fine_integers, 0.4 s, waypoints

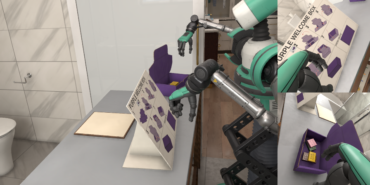R 285 -584 215, 0 -1 -100, 73 68 0, 64, tips 15 7 125, 24 86 126, 7 86 126, -10 40 66, -21 39 59. L 394 268 197, -2 1 -100, -70 71 2, 40, tips 15 -19 125, 24 -74 125, 7 -74 125, -10 -40 66, -21 -39 59. Base. Camera 487 1122 645, 7 -92 -38, -100 -5 -8
28519,-58432,21473,12514,28738,-102,6370,1516,720,12461,2369,8582,12573,673,8596,12572,-984,4020,6593,-2135,3891,5949,39391,26771,19745,11882,-28952,-248,4008,1519,-1880,12480,2426,-7368,12499,682,-7409,12512,-1005,-4019,6606,-2146,-3869,5942,0,0,0

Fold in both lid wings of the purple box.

32880,-53581,21476,12474,28732,-48,6423,1505,664,12472,2366,8599,12573,669,8612,12575,-990,4012,6573,-2113,3900,5997,39424,26693,19769,11740,-29065,-381,3900,1526,-1882,12479,2423,-7374,12497,685,-7412,12513,-1007,-4023,6621,-2073,-3876,5879,-783,-2757,-582
